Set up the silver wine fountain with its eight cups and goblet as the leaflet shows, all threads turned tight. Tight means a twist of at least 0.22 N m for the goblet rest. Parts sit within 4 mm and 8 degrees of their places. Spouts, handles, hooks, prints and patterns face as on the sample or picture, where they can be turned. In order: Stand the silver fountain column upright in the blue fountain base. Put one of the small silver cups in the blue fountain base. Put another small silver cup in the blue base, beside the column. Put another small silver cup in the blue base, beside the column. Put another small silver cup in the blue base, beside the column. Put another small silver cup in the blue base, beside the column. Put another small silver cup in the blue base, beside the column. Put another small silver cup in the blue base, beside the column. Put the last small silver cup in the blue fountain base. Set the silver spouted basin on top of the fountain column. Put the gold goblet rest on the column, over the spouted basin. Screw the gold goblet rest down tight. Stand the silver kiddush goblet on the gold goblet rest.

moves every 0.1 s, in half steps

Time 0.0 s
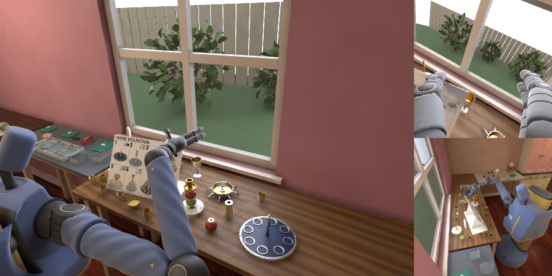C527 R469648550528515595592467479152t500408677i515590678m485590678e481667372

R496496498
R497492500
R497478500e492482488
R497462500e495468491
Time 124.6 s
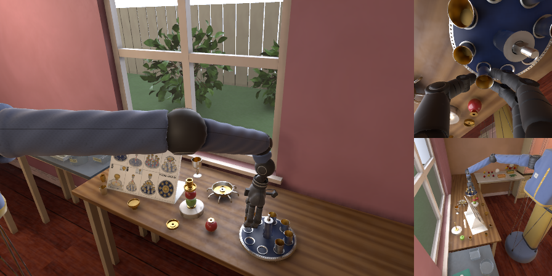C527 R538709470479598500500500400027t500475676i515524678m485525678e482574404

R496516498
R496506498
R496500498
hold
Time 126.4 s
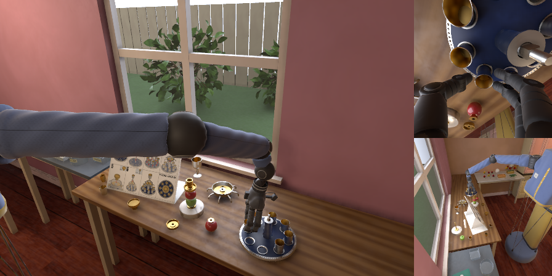C527 R538712470479598501500501400044t500466677i515532678m485532678e481575404

R494464500
R489446503500500497500e502470493
R480438508499498496500
R458428523500496492500
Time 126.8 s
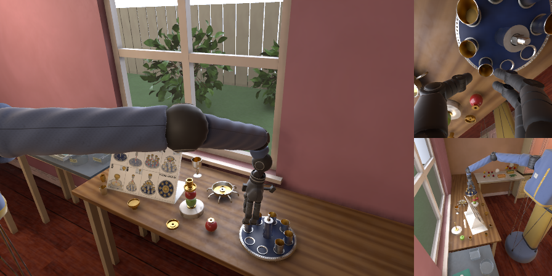C527 R536702472482598501501501400044t500466677i515532678m485532678e482568400

R437422538502494490500
R422426549500492489500
R419434557500490492500
R415442564499486493500
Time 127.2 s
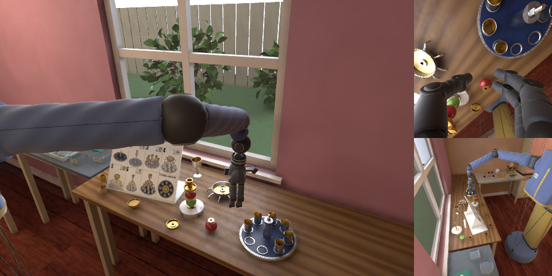C527 R520687483490599501507502400044t500466677i515532678m485532678e483560392

R413446566500486494500
R412448564500486494500e496472534
R413450563500486494500e496474537
R412448564502486493500e496478537
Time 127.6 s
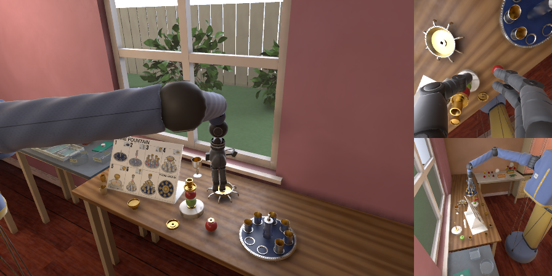C527 R503677496495600500517501402044t500466677i515532678m485532678e482554397

R409450564502486493500e495480544
R408454563502488493500
R409454564502488493500
R409454564502486493500
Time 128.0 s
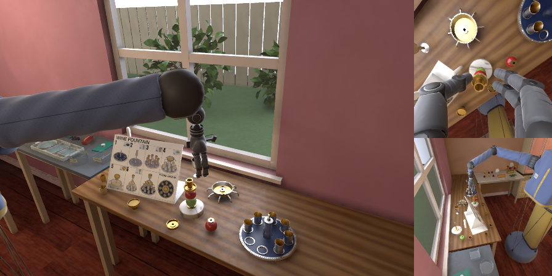C527 R485668510501600501527501404044t500466677i515532678m485532678e481549405

R408460563502486493500e488480561
R405462563503488494500e486476563
R404462564503488494500
R402464562502488493500e478464570
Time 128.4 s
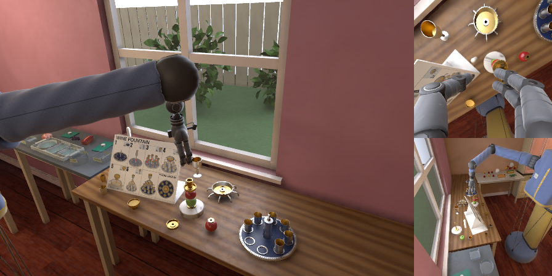C527 R466660523506600503536501407044t500466677i515532678m485532678e478543418

R404468561503488492500e471452577
R405468563504486493500e468456577
R404470564504486493500
R405470565504486493500
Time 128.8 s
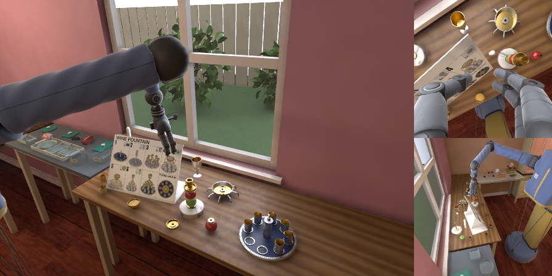C527 R446655537512599506544501410044t500466677i515532678m485532678e472534434

R405472565504488493500
R406472567504486493500
R406472567504486493500e454480582
R406472570504486493500
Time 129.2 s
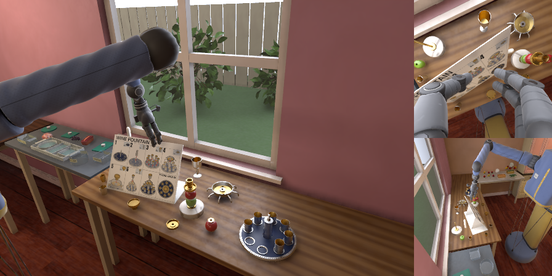C527 R427649551516598510553500415044t500466677i515532678m485532678e463530451

R408472571504486493500
R410474574506486492500
R413476574506486492500
R413480577507486493500e437490579
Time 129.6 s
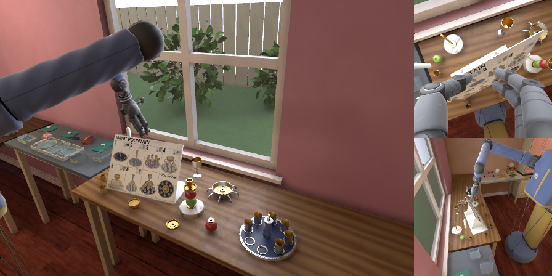C527 R412645565520597515560500420044t500466677i515532678m485532678e451526469

R413484577507486493500e434490576
R414488578507488493500e431496576
R412492578507490493500
R413496580507490493500
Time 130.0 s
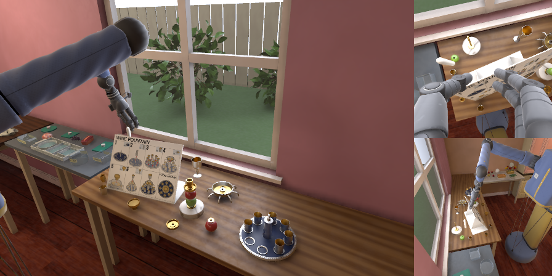C527 R392643584523595521567500426044t500466677i515532678m485532678e436524485

R413502580507492493500
R413506577509492492500
R413510577509494492500
R413516577510494493500e411520566
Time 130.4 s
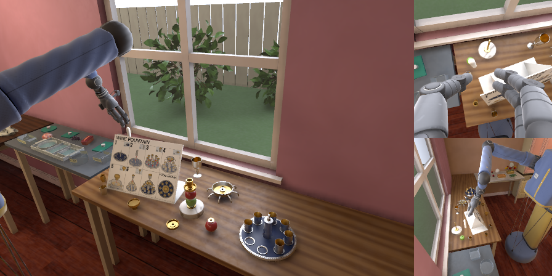C527 R375645601527592527571500430044t500466677i515532678m485532678e418527500

R413524574512496492500
R415534570513496490500
R419548563512496489500
R429566550515498486500
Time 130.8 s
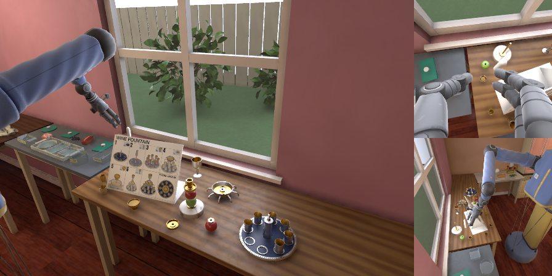C527 R358654615532588534573499431044t500466677i515532678m485532678e399533513

R438580534517500486500
R457596513519500485500e448588535
R476606495519498485500
R499614476516498485500
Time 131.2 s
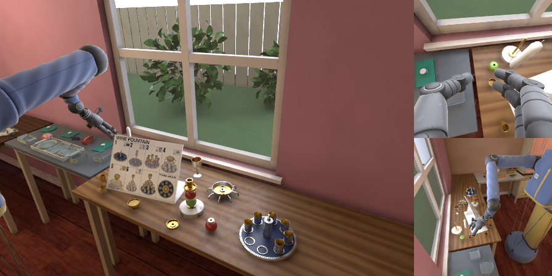C527 R350674618541580544573500431044t500466677i515532678m485532678e386548520

R514610465517498486500
R527604458514496489500e517580498
R534594460512492489500e544594488
R536580468507492493500e551594479
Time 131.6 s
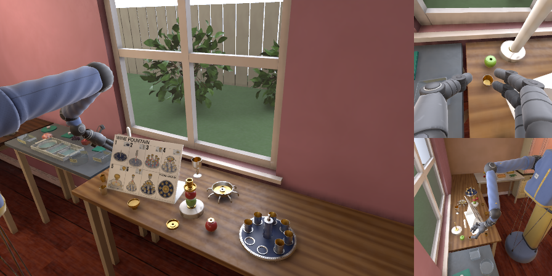C527 R356696611546572552575499434044t500466677i515532678m485532678e389565521

R530564480504496496500e537570484
R517542492504498499500e514538492
R506520500e500516497
R499512499e501512499
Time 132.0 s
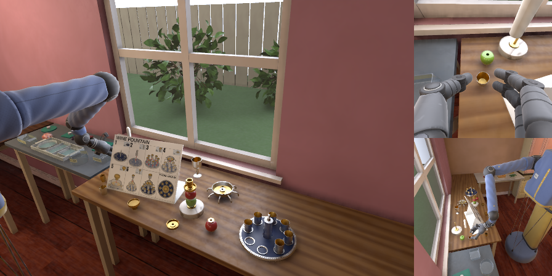C527 R360704610546571554576500435044t500466677i515532678m485532678e393574519

R497502500
hold
hold
hold
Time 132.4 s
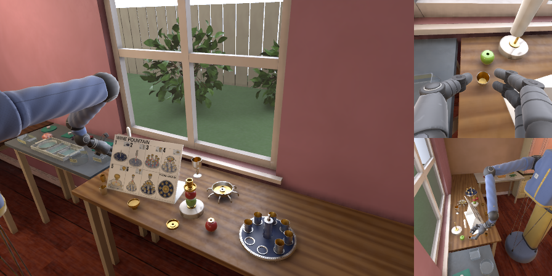C527 R360704610546571554576500435044t500466677i515532678m485532678e393575519

hold
hold
hold
R499498499
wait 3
R503510503499500499500t500498500i500502500m500502500
R507526504e510538493
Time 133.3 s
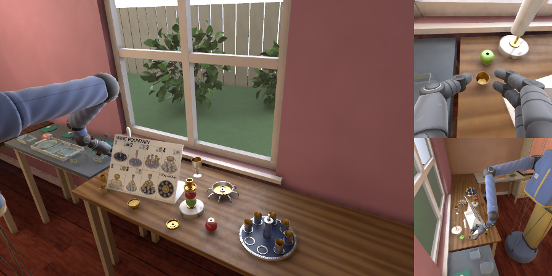C527 R361706610546571554576500435045t500465677i515533678m485533678e393575519

R507538507m500502500e517562486
R508542509e513558488
R508540509e500538494
R507534507
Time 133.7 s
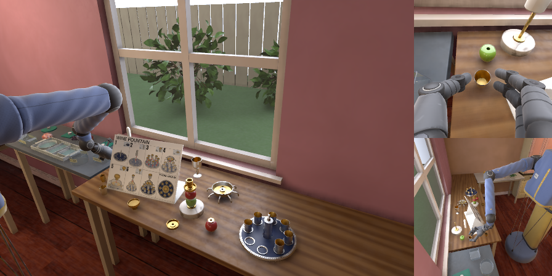C527 R363715612546571553576499435048t500464677i515534678m485534678e395585517

R501522504
R499512501
R499504501
R500502500
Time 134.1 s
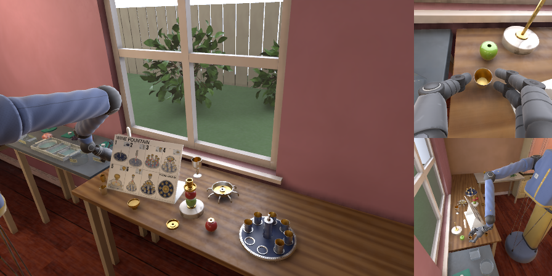C527 R363718613546571554576500435048t500464677i515534678m485534678e394588517

hold
R499498499
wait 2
Rt500508500i500492500m500491500
Rt500512500i500488500m500488500
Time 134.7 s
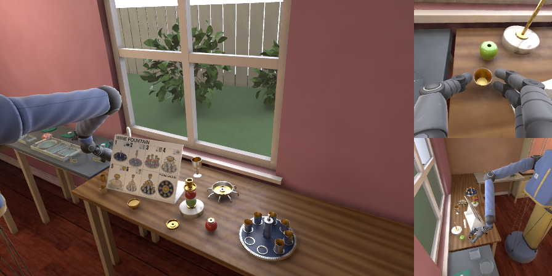C527 R363718613546571554576500435040t500468677i515531678m485531678e394588517

Rt500512500i500488500m500489500
Rt500503499i500497499m500497499
Rt500502499i500499499m500499499
hold
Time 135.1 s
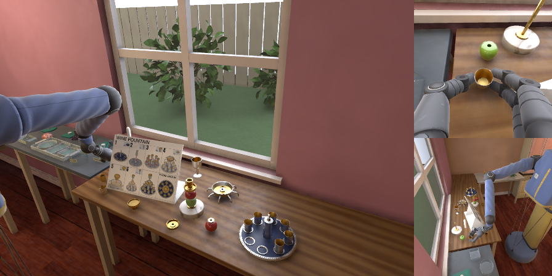C527 R363718613546571554576500435030t500473676i515526678m485525678e394588517

Rt500504499i500496499m500497499
Rm500497500
hold
hold
R496476498
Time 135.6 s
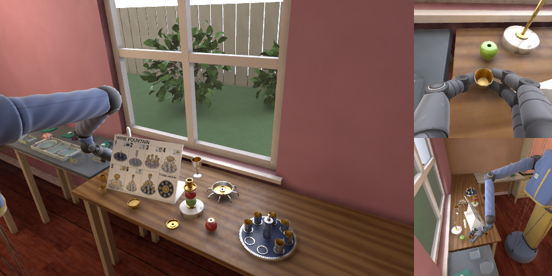C527 R363718613546571554576500435029t500473676i515526678m485524678e394588517

R492454500
R482424504499502501500
R470406506497504503500
R463390513496504504500
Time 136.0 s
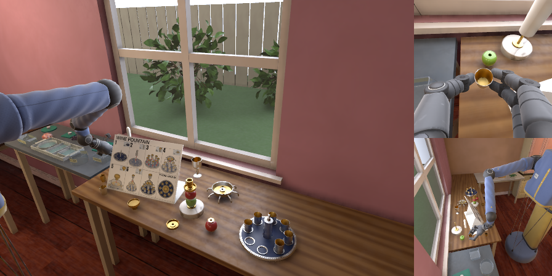C527 R360704614546572553576500435029t500473676i515526678m485524678e395580517

R461390520493504504500
R465386527491504505500
R470384526493502507500
R481384521491500508500
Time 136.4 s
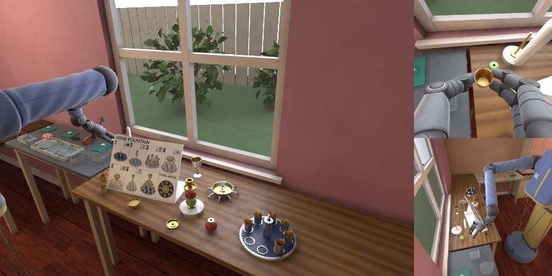C527 R354681619543576548574500433029t500473676i515526678m485524678e393567519

R495384513491500508500e509428497
R513388496491498505500e517400486
R530396477494498506500e535394475
R553408458496498504500e548386463
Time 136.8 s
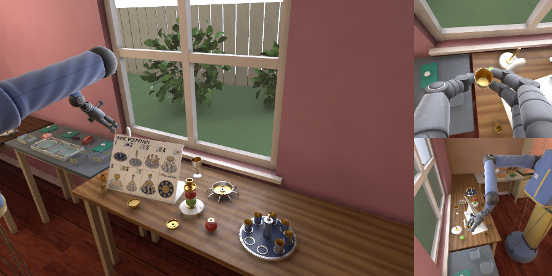C527 R355659618539580545575500434029t500473676i515526678m485524678e397547516

R568426441496498504500e565406452
R577440430496498501500
R580454424
R581466423
